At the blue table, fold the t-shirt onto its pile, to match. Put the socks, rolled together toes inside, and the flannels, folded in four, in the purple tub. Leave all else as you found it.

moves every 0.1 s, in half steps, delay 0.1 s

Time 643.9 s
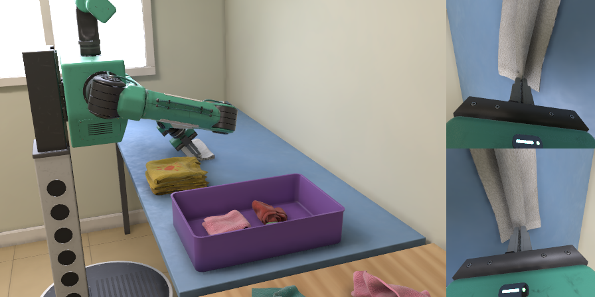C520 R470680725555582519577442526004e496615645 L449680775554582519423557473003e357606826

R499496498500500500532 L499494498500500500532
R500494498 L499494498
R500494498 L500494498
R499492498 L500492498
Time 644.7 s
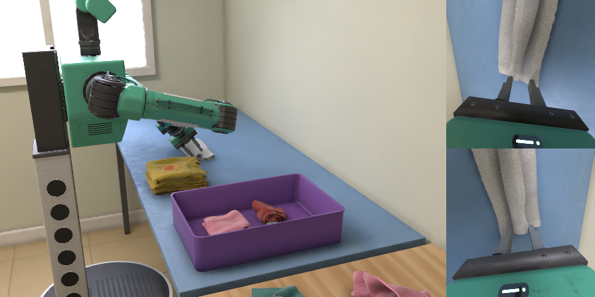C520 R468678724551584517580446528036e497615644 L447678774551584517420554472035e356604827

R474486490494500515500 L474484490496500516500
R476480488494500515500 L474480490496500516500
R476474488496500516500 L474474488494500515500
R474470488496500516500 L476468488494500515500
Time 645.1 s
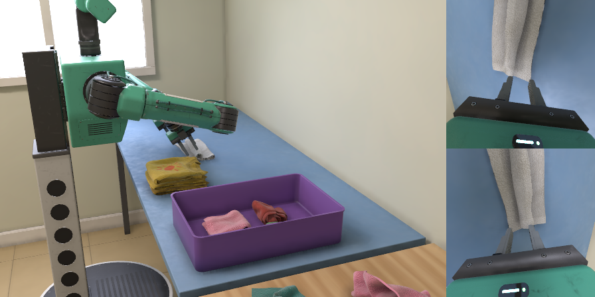C520 R463674722541590514585457530036e497615643 L442674772541590514415543471035e355601827

R476468490495500513500e504486501 L476468490494500515500
R485478494496500509500 L485480492
L495492497
hold
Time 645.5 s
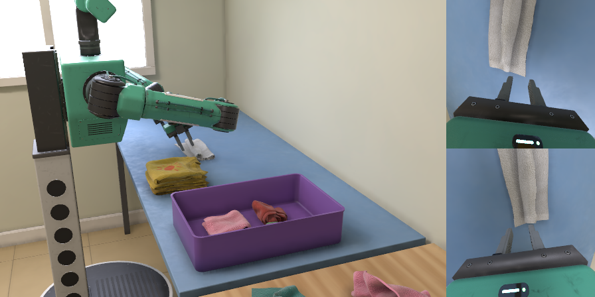C520 R460670721534593511588464531036e498613643 L439670771534593512412536470035e354599827

hold
hold
hold
R502498500499500504500 L504498499499500506503
R505496503498500510504 L511498498498500510504
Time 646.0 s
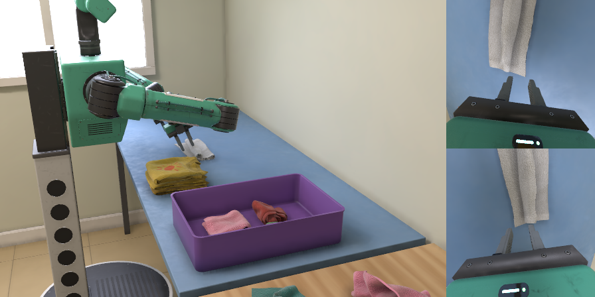C520 R460670721533594511588465531036e498613643 L439670771533594511411535469038e355599827

R509496506497500514500 L517496498497500514500
R510498509496500516503 L517496498494500515503e536496503
R510498509494500517500 L519496498494500517500e538498503
R510498511494500517503 L521496499493500519503
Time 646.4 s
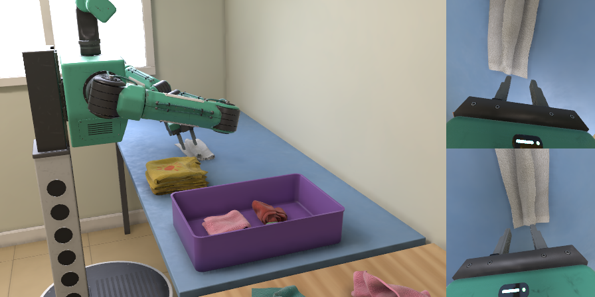C520 R462670723522597507592477532043e498613641 L443670771522597508408523468042e362600828

R511496513495500519500 L524498495493500521500
R514496512493500521503 L526496496493500521504
R516498512492500523500 L528496494493500521500
R513500513492500523500 L528498494493500521500
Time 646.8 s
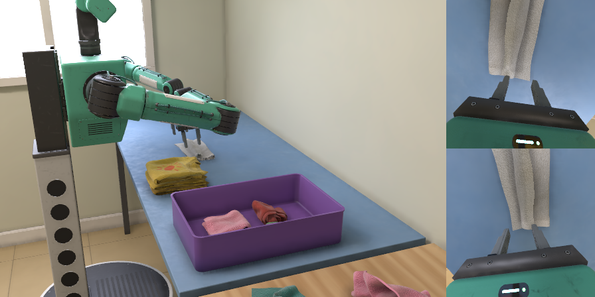C520 R465669726506600502594493533049e498615641 L449669771506600502406506467049e373602827

R513502515495500521500 L530500495493500521500
R515504516495500521500 L532504495493500521500
R513516515493500521500 L532514495493500521500
R511526513493500519500 L528524494493500519500
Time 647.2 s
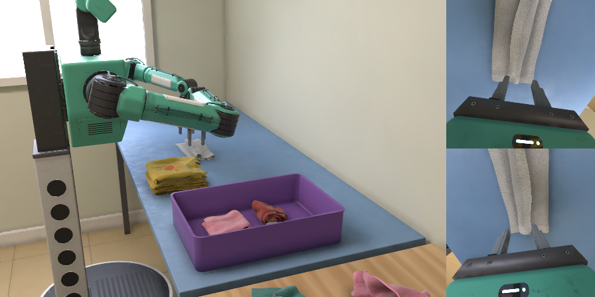C520 R469671730490599497594511532049e496618643 L456671770490599497406489468049e386604825

R506532508497500512500 L515532495495500513500
R502532500499500506500 L505534497499500506500
R497532497 L499532498
R499530498 L499528498
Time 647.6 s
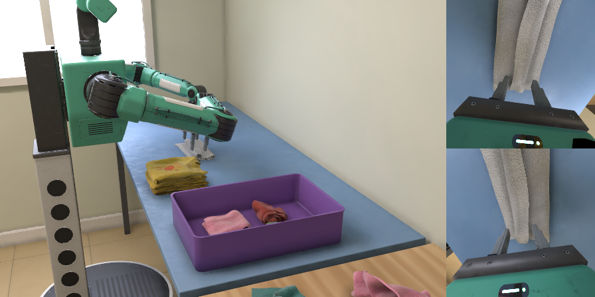C520 R470679731483598494593517532049e494622644 L458679770483598494407482468049e390608823

R500518498 L499518498500500500500
R499506498
hold
R499498498
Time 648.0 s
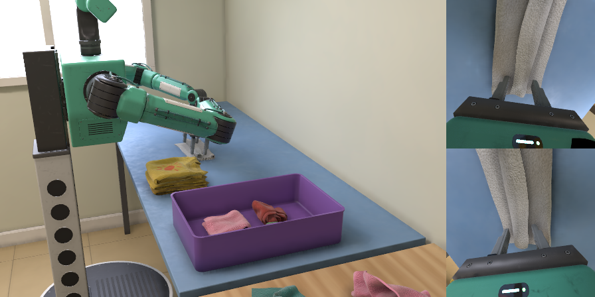C520 R470682731484599495593517532049e494623644 L458681770483598494407482468049e390609822

R499498498500500500503 L499498498500500500503
R495498497 L495498497
R491498494 L491498496
R487498493 L487496495
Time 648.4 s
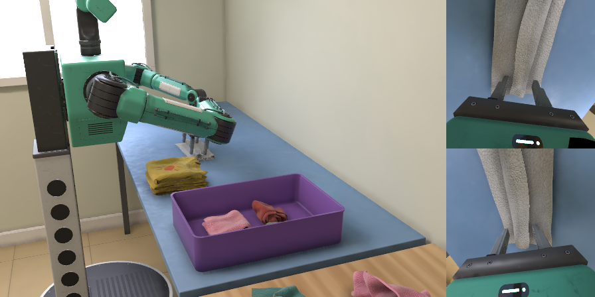C520 R469681731484598494593517532052e494623643 L457681769483598494407482468052e390609823

R483498492500500500504 L483496492500500498504
R481498491e502496500 L481498491
R481498491500500500503 L481498491e495492503
R483496492 L481496493e495490503
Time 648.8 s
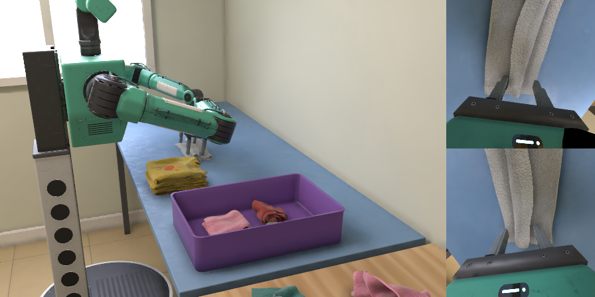C520 R465681730484599494593517532059e494623643 L454681768484599494407483468056e388608823

R481496491 L480492491502500500505e493496502
R480494491 L478494491
R478492491500500500505 L478492491500500500503
R476490490 L478492491
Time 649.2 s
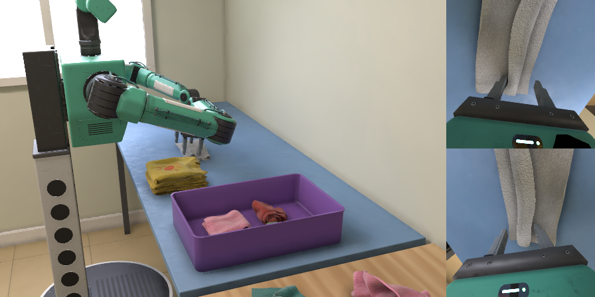C520 R461680728484599494593517532064e494623643 L449680767484599495407483468064e385607824

R476492490500500500503 L476492490
R478492491 L476492490
R478492489 L476492490500500500504
R474494488 L474494490
